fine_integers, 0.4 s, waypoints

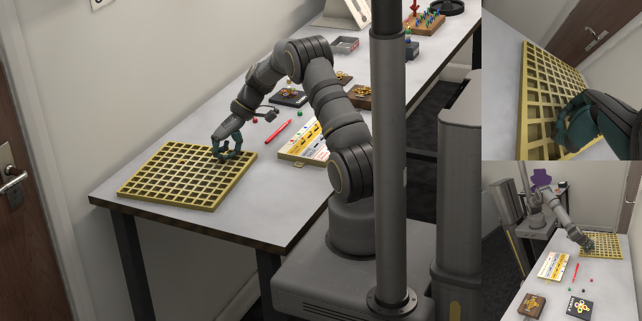R 506 -216 863, 3 3 -100, 64 77 4, 0, tips 15 31 90, 16 44 91, 5 36 57. Base. Camera -466 1201 1844, 48 -72 -50, -86 -49 -11
50643,-21646,86255,10675,29385,641,0,1453,3092,9024,1585,4410,9137,540,3648,5709,0,0,0

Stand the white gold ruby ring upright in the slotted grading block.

50468,-21749,89771,10816,29365,601,46,1468,3309,8919,1582,4144,9036,531,3648,5782,-3,-1,2
